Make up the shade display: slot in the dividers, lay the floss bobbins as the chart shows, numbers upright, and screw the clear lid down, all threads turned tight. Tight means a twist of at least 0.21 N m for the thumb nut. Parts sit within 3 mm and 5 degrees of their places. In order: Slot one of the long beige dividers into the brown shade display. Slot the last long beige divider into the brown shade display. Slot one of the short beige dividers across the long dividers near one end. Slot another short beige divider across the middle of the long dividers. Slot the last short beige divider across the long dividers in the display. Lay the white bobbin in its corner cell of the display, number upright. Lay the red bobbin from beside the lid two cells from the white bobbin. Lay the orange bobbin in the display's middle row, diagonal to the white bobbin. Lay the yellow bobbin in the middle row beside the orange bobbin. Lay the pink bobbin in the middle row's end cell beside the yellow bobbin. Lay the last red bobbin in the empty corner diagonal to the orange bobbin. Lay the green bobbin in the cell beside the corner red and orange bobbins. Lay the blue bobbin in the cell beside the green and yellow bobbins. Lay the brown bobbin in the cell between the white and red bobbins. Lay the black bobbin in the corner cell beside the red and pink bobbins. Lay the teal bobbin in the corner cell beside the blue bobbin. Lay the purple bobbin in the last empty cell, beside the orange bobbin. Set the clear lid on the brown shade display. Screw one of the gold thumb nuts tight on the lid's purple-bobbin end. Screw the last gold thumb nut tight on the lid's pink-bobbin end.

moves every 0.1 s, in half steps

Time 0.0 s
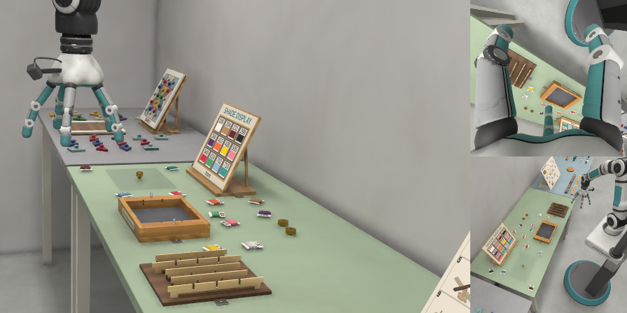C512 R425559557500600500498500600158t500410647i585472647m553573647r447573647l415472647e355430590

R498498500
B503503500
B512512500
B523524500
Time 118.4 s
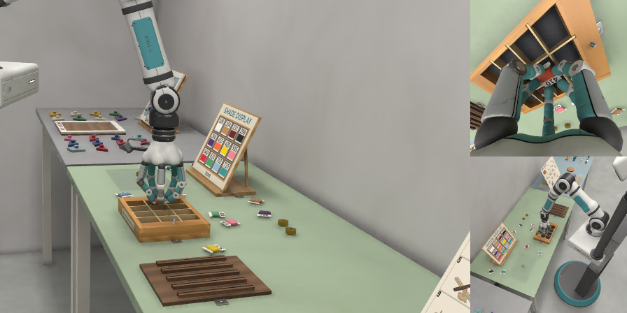C512 R458617651500600500593500536033t500476646i523492646m514520646r486520646l478492646e418461643

R495506495
hold
Rt500505497
hold
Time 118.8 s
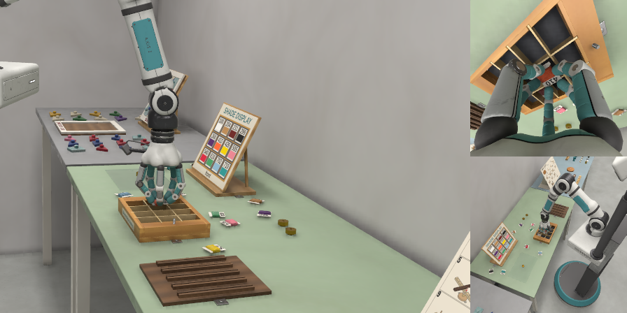C512 R458618651500600500594500535033t500476646i523492646m514520646r486520646l478492646e418461643

R500506498
R502514499
R500514498
R500508498
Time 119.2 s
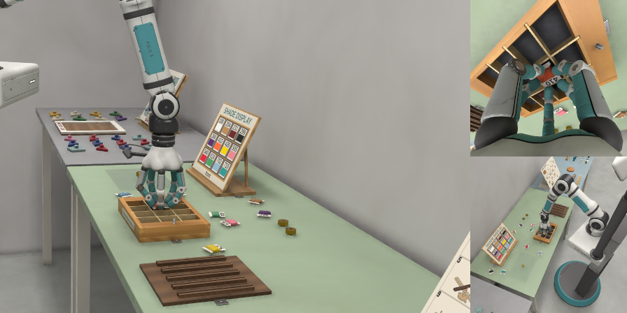C512 R459620651500600500594500535033t500475646i523492646m514520646r486520646l478492646e419464644

R498502500
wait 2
R499498498
Rt500504498i495502498m501495499r500496499l505502498
Rt500501500i498501500m500498500r500499500l502501500
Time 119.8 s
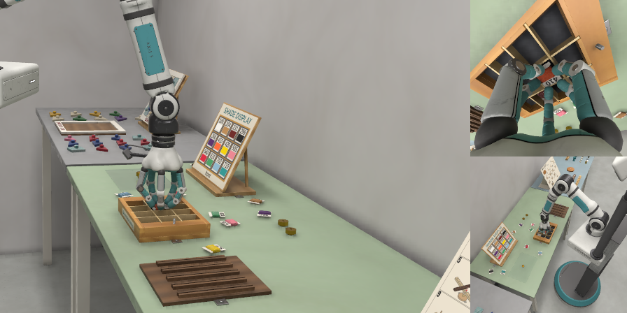C512 R459621652500600500594500535033t500475646i523492646m514520646r486520646l478493646e420464644

Rt500499500i501500500m500501500r500501500l499500500
hold
Rt500498500m501501500r499501500l499499500
Ri501499500m501501500l499499500
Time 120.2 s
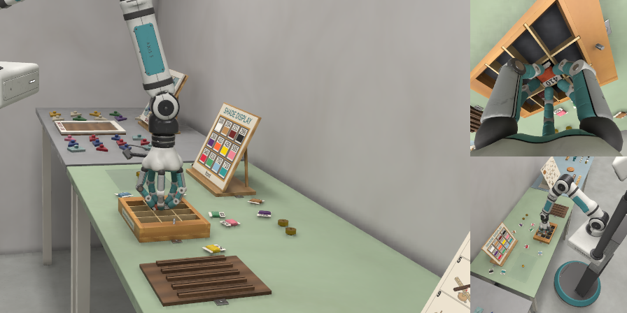C512 R459621651500600500594500535035t500474646i524492646m514521646r486521646l477492647e420464644

Rt500497500i503499500m502503500r498503500l497499500
Rt500495500i506498500m503504500r497504500l492497500
Rm503504500r497504500l493498500
Rt500497501i504499500m503503501r497503501
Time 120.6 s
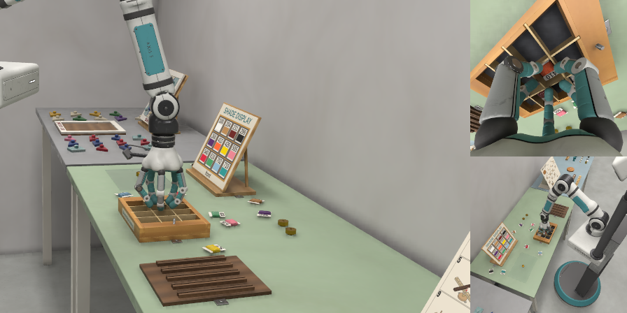C512 R459621651500600500594500535044t500470646i528490646m517524646r483524646l471490646e420464644

Rt500498501
hold
Rm501501500
Ri501500500
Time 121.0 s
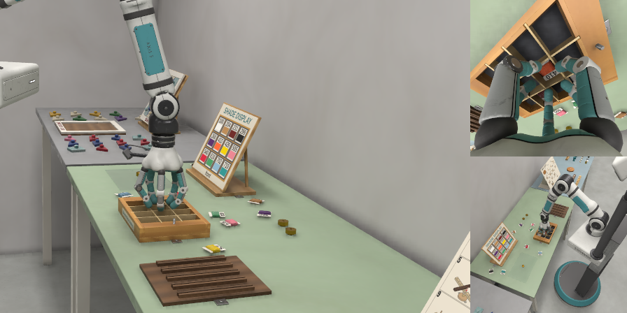C512 R459621651500600500594500535048t500468647i530490646m519525647r481526647l469490647e420464644

hold
hold
R502478492t500498500i502500500m501501500r498502500l499500500
R509458482m501502500r498503500l498500500
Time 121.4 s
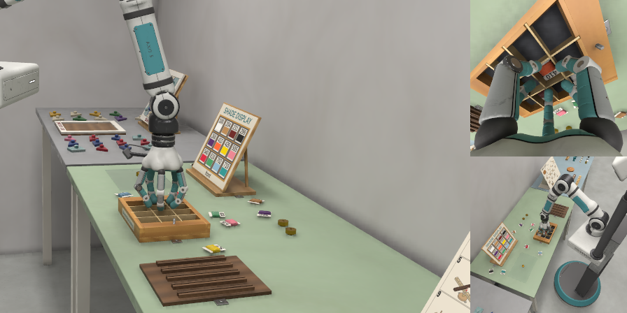C512 R459619651500600500594500535049t500467647i531490646m519526646r481526647l469490647e419463643

R534464449500494500500
R559482414500488500500i501499500r499501500
R575494393501484502500
R577498392500482500500
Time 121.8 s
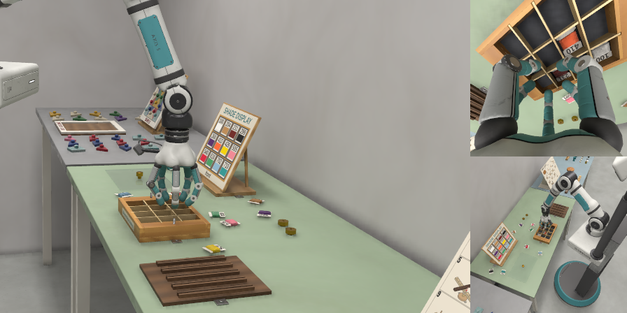C512 R470614635500600500591500542053t500466647i533489646m520528647r479528647l467490647e420463633

R575500391500480500500
R575498393498480500500
R574502395499482498500
R570508402499484498500
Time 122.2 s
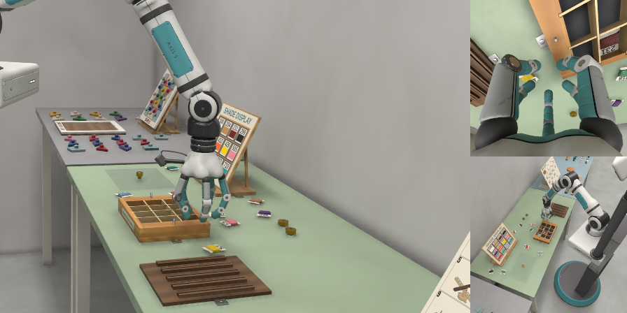C512 R485614615499600500584500554053t500466647i533489646m520528647r479528647l467490647e425471620

R552520425500488500500
R531526452500492500500
R512518478
R503504495
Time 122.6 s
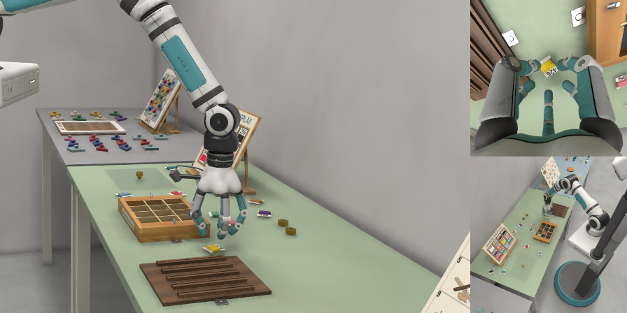C512 R495619601499600501580500560053t500466647i533489646m520528647r479528647l467490647e428481613

R500498500499500498500
hold
hold
R498518501
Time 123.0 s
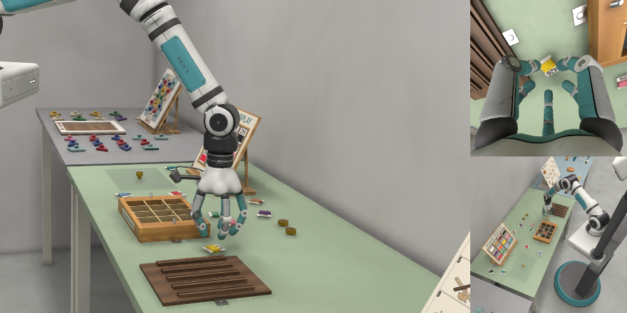C512 R495619601500600500580500560053t500466647i533489646m520528647r479528647l467490647e428481614

R496538501
R496542501
R498532501
R498522501
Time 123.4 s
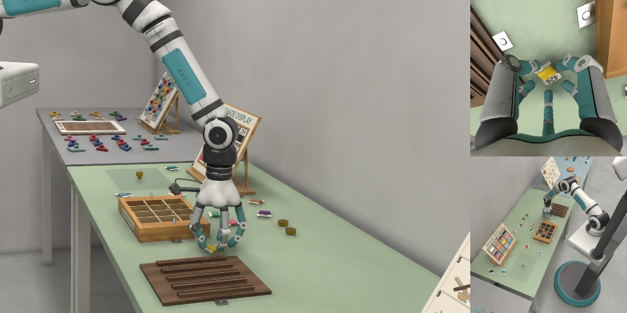C512 R495627601500600500580500560053t500466647i533489646m520528647r479528647l467490647e430487613

R498510500
hold
R498500500
hold
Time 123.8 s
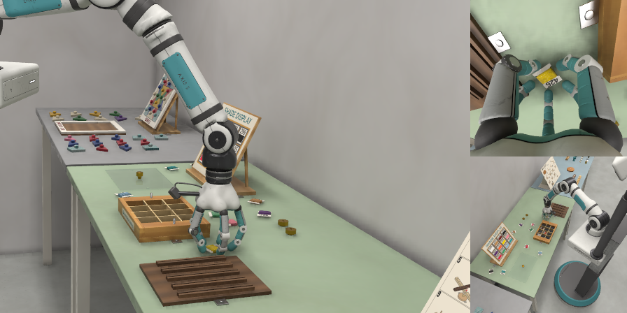C512 R495629601500600500580500560053t500466647i533489646m520528647r479528647l467490647e431488613

hold
Rt500502500i499501500m499499500r501499500l502500500
Rt500505500i496502500m497496500r503496500l505501500
Rt500505500
Rt500505500i496501500m497496500r503496500l505502500
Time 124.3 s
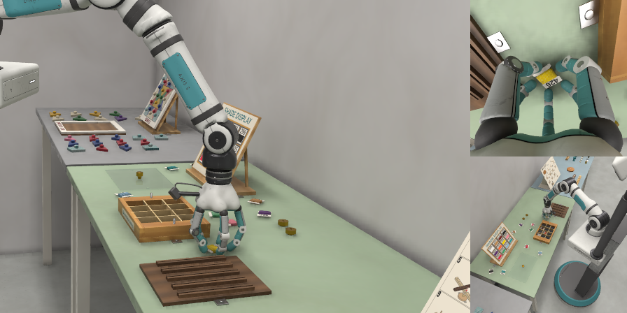C512 R495629601500600500580500560046t500470647i530490646m518525647r481525647l471490647e431488613

Rt500505500i496501500m497496500r503496500l505502500
Rt500500499i496501500m500499500r502498500l505502500
Rt500499500i496501501r500500499l505501500
Ri496501500r500500499l505501500
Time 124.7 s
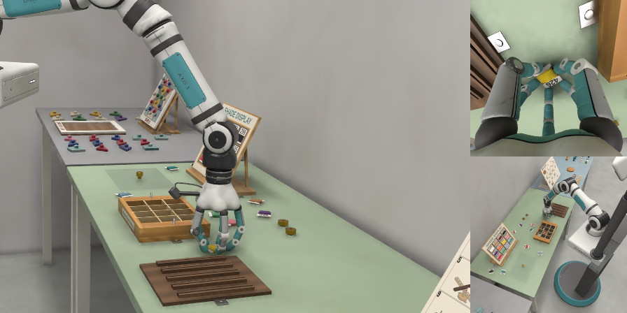C512 R495629601500600500580500560043t500470647i526492647m517524647r483524647l476492647e431488613

Ri495502500l501500500
Rt500503499i497501499m498497499r502497499l503501499
Rt500506497i493502496m495493497r505493497l508502496
Ri492502496m494492497r505493497l509503496
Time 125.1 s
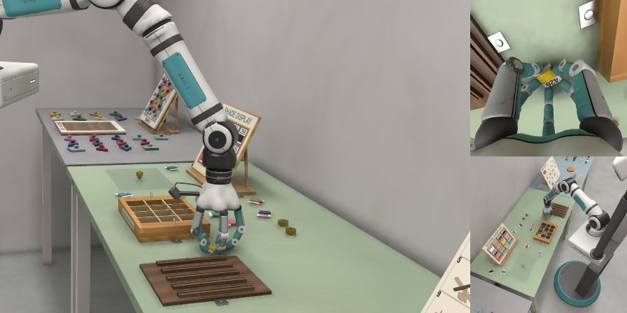C512 R495629601500600500580500560038t500472646i524493646m516522646r485522645l477493647e431488613

Rt500505498m496494497
Rr501496499
Rm499496498
Rl509502496
hold
R496496499
R496476499
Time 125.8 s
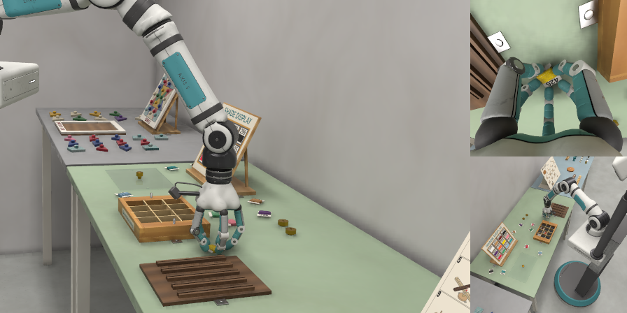C512 R495629601500600500580500560036t500474646i523493646m515521645r485521645l478493647e430488613

R496452501t500502499i495502497m498496498l506502497
R483430518500502500500i496501498m499498499r501498499l505502498
R463426542500508500500t500499500
R442446568500514500500i495502498
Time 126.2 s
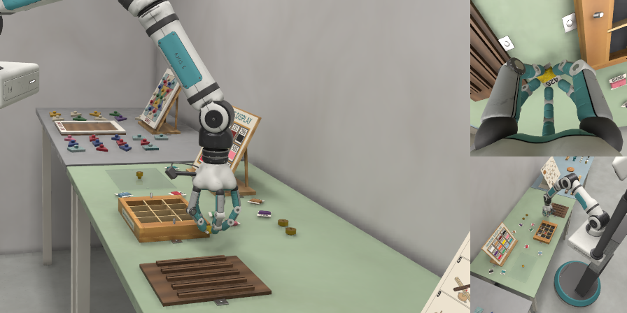C512 R491616606500600500581500558034t500475645i524492646m515521645r486521645l478492647e426475616

R426476589500520500500
R420494597500522502500
R418498597501524502500m498497499l506502497
R418502595502522500500t500501500i494502498r502497499
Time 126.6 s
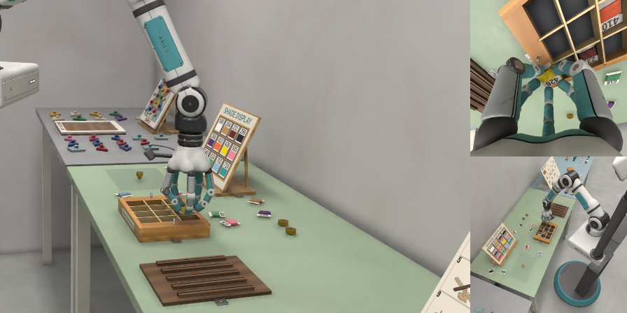C512 R475613626500600500590500544035t500475645i524492646m515521645r486521645l478492647e421464627

R422506588500518500500i493502497m497496498r502496498l507503496
R443516562500512500500
R466524535502506500500i494502497m498497498r501497498l506502497
R486518513i495502498m498498499r501498499l505502498
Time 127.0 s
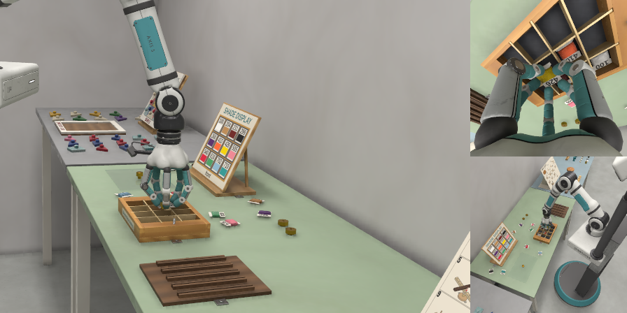C512 R463617640500600499593500536034t500475645i523492646m515521645r486520645l478492646e419462636

Rt500499500i496502498m499498499
hold
hold
R500506498i495502498
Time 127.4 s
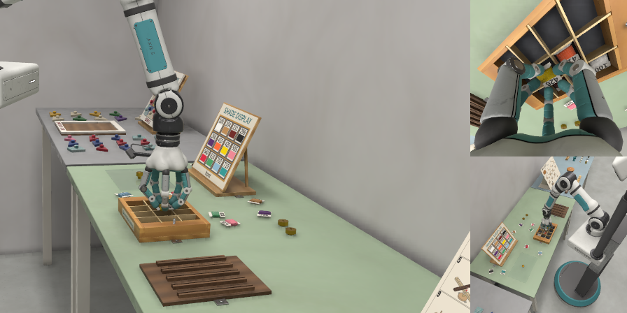C512 R462618641500600500593500536035t500475645i524492646m515521645r485520645l478492646e420462636

R500514498500498500500t500501500m498497499l506502497
R500514498t500502500i493502497m498496499r502497499l507503497
R500508498m497496498r502496498
Rt500501500i494502498m498497499r502497499l506502498
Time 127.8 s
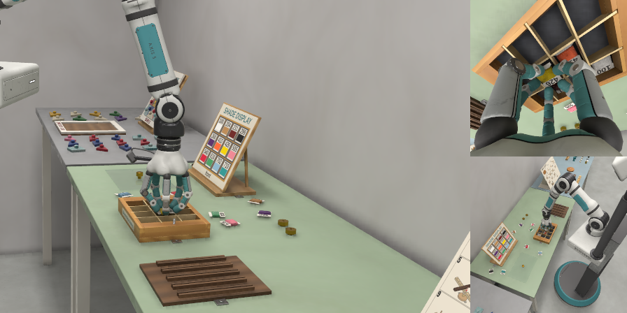C512 R463620641500600500593500536034t500475645i524492646m515521645r486520645l478492646e421465636

R497500497t500499500i496502498m499498499r501498499l505502498
hold
hold
hold
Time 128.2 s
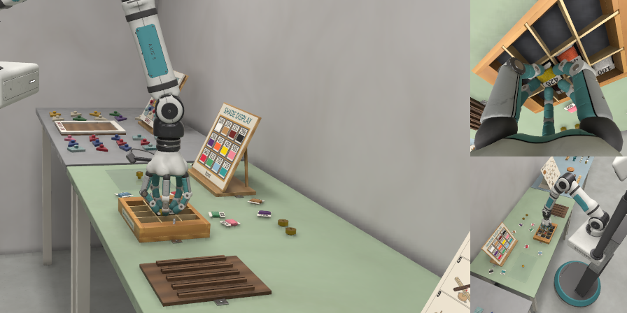C512 R463621640500600500593500536034t500475645i524492646m515521645r486520645l478492646e421465636

Rt500498501i498501499m500500499r499500500l501501499
Rt500495502i503499500m503503501r497503501l496499500
Rt500493501i507498500m504505501r496506501l492498500
Rt500494501r496505501l492497500
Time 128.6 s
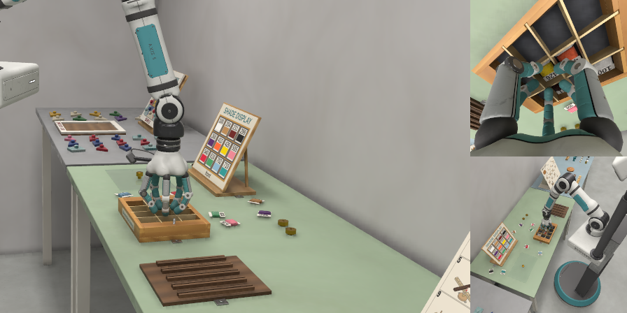C512 R463621640500600500593500536044t500469646i528491646m517524646r483524646l473491646e421465636

hold
Rl497499500
hold
hold
R504478499500506500500t500498500i502499500m502502500r499502500l498500500
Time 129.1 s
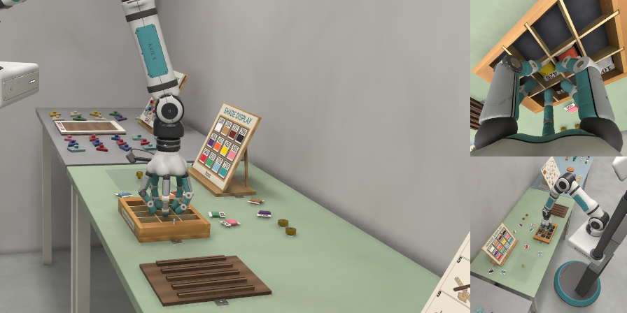C512 R463621640500600500593500536048t500467647i531490646m519526646r481526646l469490646e421465636

R512460501500520500500
R532464506500552500500
R549482510500582500500r499501500
R555494512500598500500
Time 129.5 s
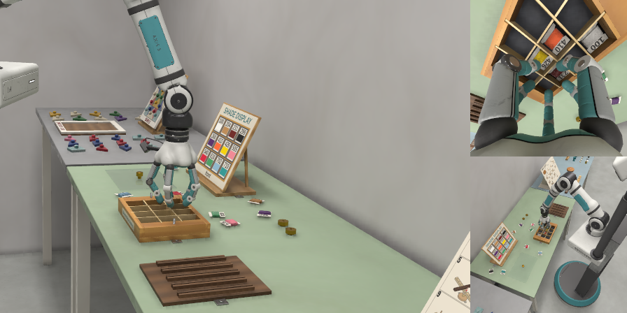C512 R469615642500600500600500501053t500465647i533489646m520528646r480528646l467490646e420463637

R549498510500604500500
R543498509500604498500
R541498508500604498500
R541496508500606498500
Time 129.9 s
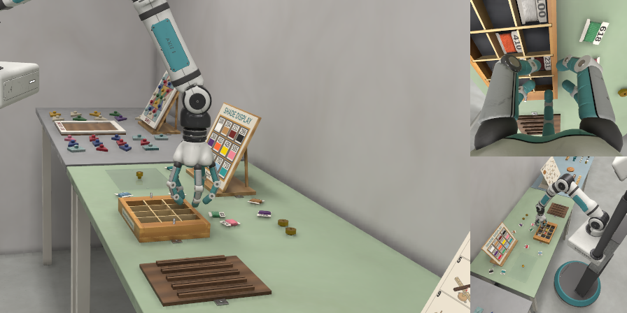C512 R480614644500600500573500431053t500465647i533489646m521528646r480528646l467490646e423467638

R539498508502606500500
R540498506500604500500
R540500506500604500500
R541500508500604498500
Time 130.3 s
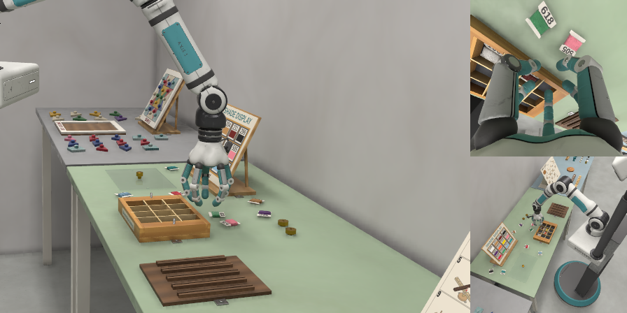C512 R489615646499600500503500400053t500465647i533489646m521528646r480528646l467490646e425472639

R543502509500604498500
R547504510500604498500
R547510510500600500500
R538518505500580500500
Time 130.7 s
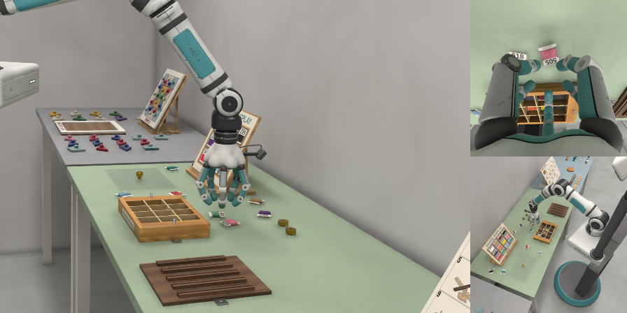C512 R499616649500600500433500426053t500465647i533489646m521528646r480528646l467490646e429480640

R526522503500558498500
R512514501500532498500
hold
hold
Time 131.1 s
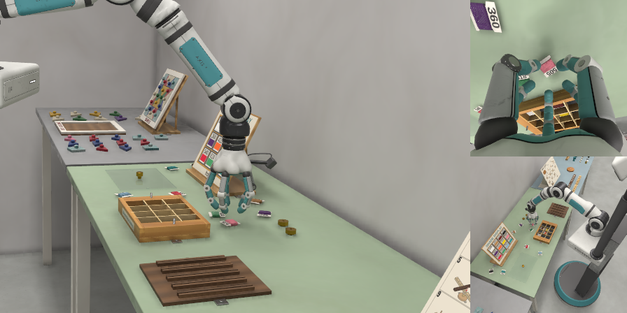C512 R503619649500600500415500447053t500465647i533489646m521528646r480528646l467490646e430485640

hold
R499518498
R499538498
R497542497
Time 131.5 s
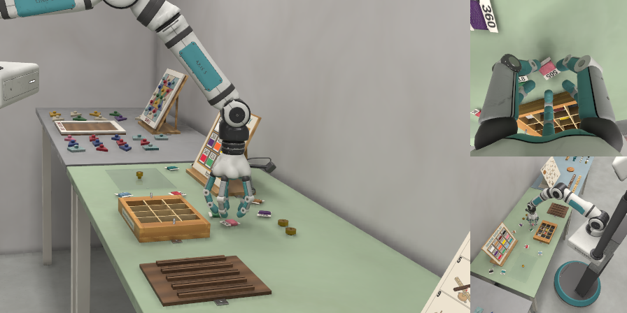C512 R503624649500600500415500447053t500465647i533489646m521528646r480528646l467490646e431488640

R499532498
R498520500
R498510500
hold
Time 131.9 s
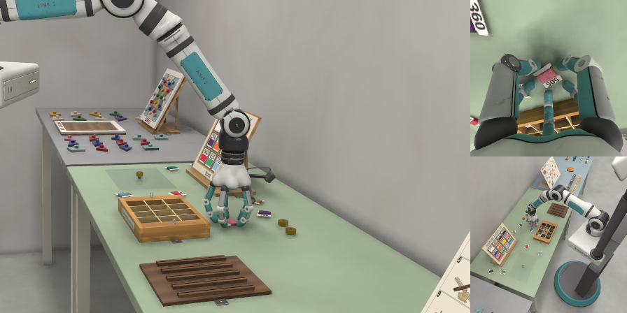C512 R503629650500600500415500447053t500465647i533489646m521528646r480528646l467490646e432493640

R497500497
hold
hold
Rt500502500i499500500m499499500r501499500l501500500
Rt500505500i496501500m497497500r503496500l504501500
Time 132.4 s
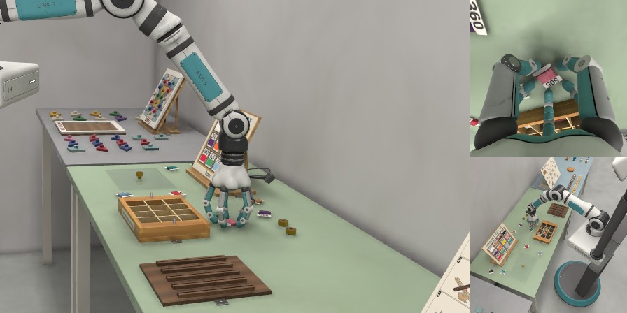C512 R503629649500600500416500447052t500466647i532489646m520527646r480528646l468490646e432493640

hold
Rt500505500i496501500m497497500r503496500l504501500
Rt500505500i496501500m498496500r503496500l504501500
Rt500502500i496502500m498496500r503496500l504501500
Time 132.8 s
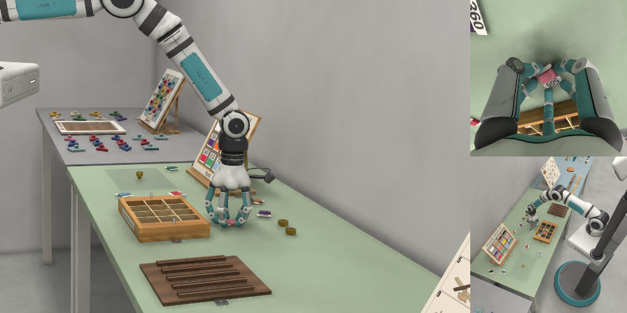C512 R503629649500600500416500447043t500471647i528491646m517524646r483524647l472491646e432493640

Rt500499500i496502500m501500500r499500500l504501500
Ri496502500m501501500r499500499l504502500
Ri496501500l504502500
Ri500499500l505502500
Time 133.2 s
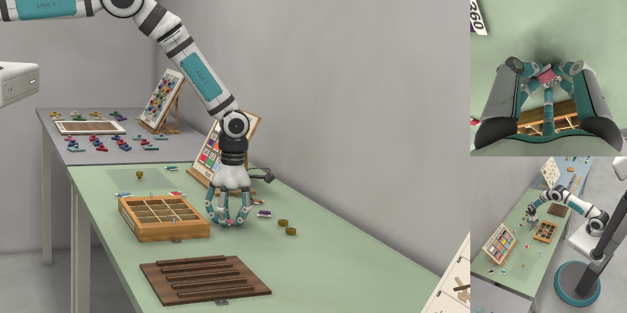C512 R503629649500600500416500447044t500470647i524492647m518525647r482524646l476492647e432493640

Rt500503499i498500499m498498499r502498499l502500499
Rt500506498i493502497m495494497r505494498l506502497
Rt500506497i492503496m495493497r505493497l507502496
Rt500505498i492502497
Rm499496499r502496499l507501497
